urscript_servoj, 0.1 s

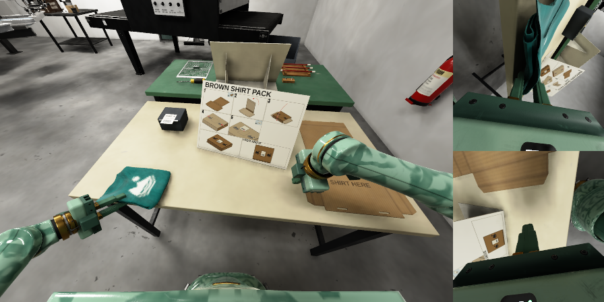R joints 57 56 -62 132 93 -114 16, 410 -231 905, 26 -1 -97, -97 1 -26, 0. L joints -31 39 23 113 119 -51 -134, 368 356 846, 69 -58 -42, 49 -4 87, 19. Torso joints 311. Base. Head 0 49. Camera 155 0 1344, 66 0 -75, 0 -100 0
servoj([1.0017, 0.9845, -1.0846, 2.3088, 1.6156, -1.9919, 0.2721]) # right
rq_move(255) # right
servoj([-0.5464, 0.6743, 0.4072, 1.9740, 2.0820, -0.8965, -2.3310]) # left
rq_move(212) # left
set_torso([0.311])
set_base([0.000, 0.000, 0.0000])
set_head([-0.0013, 0.8517])

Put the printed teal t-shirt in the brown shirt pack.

servoj([0.9974, 0.9837, -1.0850, 2.3061, 1.6100, -1.9884, 0.2686]) # right
servoj([-0.5142, 0.6983, 0.4181, 2.0043, 2.1045, -0.8756, -2.3308]) # left
rq_move(232) # left
set_torso([0.312])
set_base([0.000, 0.000, 0.0003])
